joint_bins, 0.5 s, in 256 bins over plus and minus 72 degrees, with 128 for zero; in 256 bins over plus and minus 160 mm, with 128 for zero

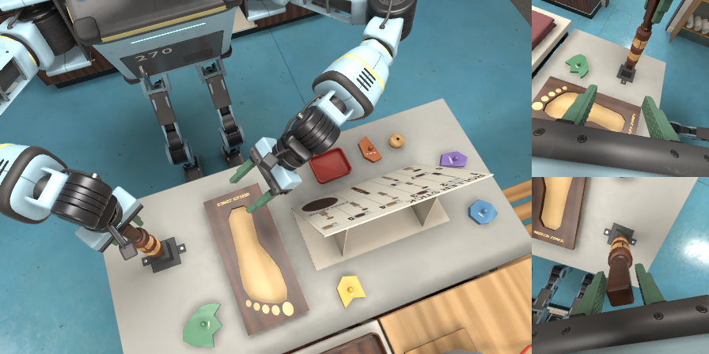R joints 131 38 -96 91 -78 94 -161, 540 -208 292, 0 0 -100, 56 -83 0, 42. L joints 130 40 -104 99 -52 40 -38, 545 45 303, 13 -75 -64, -99 -17 0, 66. Torso joints 412. Base. Camera 804 3 1052, -35 12 -93, 34 94 0

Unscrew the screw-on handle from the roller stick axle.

132 128 123 128 131 126 216 98 129 128 128 128 128 128 128 152 127 128 128 128
